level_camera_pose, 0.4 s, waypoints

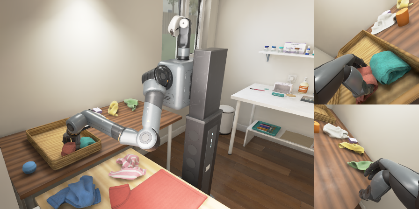R -29 476 1548, 0 100 -1, -95 0 32, 40, tips 17 18 124, 26 76 124, 6 75 125, -15 75 121. L -434 608 908, -1 100 1, 71 1 -70, 37, tips 17 -21 123, 26 -76 124, 6 -73 124, -15 -72 121. Base. Camera 1378, 1 36 93, 100 -2 0
R493619637500600499405500532040t500500500i500500500m500500500r500500500 L391652477499600501571501430037t500500500i500500500m500500500r500500500 B500500500

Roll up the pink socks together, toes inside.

L391652477499600501571501430048t500507500i500497500m500494500r500493500
